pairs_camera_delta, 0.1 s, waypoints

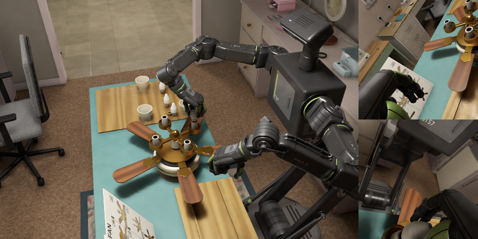R 64 -26 1535, 3 77 63, 97 12 -20, 26, tips 15 25 124, 24 66 125, 6 66 125, -10 40 63, -21 39 57. L 149 166 1142, 3 77 63, 92 22 -32, 49, tips 15 -15 124, 24 -78 125, 6 -79 126, -9 -40 66, -22 -39 60. Base. Camera 1220, -4 -78 -63

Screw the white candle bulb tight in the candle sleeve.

R: position x=+0 y=+1 z=+0 rotation rx=+0.8 ry=+16.7 rz=+13.6 grip=-14 thumb thumb_x=+2 thumb_y=+15 thumb_z=-4 index index_x=-1 index_y=-7 index_z=-2 middle middle_x=-1 middle_y=-10 middle_z=-4 ring ring_x=+0 ring_y=+0 ring_z=-3 little little_x=+1 little_y=+1 little_z=-3 | L: position x=+0 y=+0 z=+0 rotation rx=+0.1 ry=-0.1 rz=+0.0 grip=+1 thumb thumb_x=+0 thumb_y=+1 thumb_z=+0 index index_x=+0 index_y=+0 index_z=+0 middle middle_x=+0 middle_y=-1 middle_z=+0 ring ring_x=+0 ring_y=+0 ring_z=+0 little little_x=+1 little_y=+1 little_z=-1 | base forward=+0 left=+0 turn_left=+0.0
